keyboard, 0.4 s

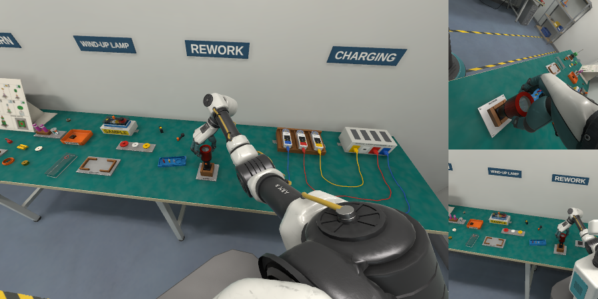R -85 601 536, 0 100 0, -92 0 -40, 46, tips 15 13 124, 24 74 125, 6 74 125, -10 40 66, -21 39 60. Base. Head -34 47. Camera 758, 0 74 67, 100 0 0

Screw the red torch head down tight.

> w1 e36 x18 thumb 2 24 -8 index -1 -15 -4 middle -1 -14 -5 ring 0 0 -5 little 1 0 -4
